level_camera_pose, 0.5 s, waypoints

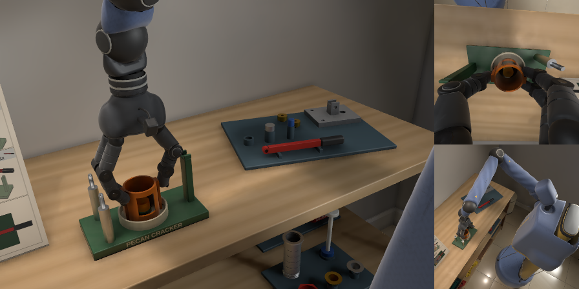R -154 396 620, -2 100 0, -87 -1 -49, 57, tips 0 -40 177, 15 39 178, -15 40 178. Camera 481, -2 46 89, 100 4 0
R461599405498600500413499451057t500500500i500500500m500500500

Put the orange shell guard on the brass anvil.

R461600405498600500413498451067t500494500i500506500m500506500
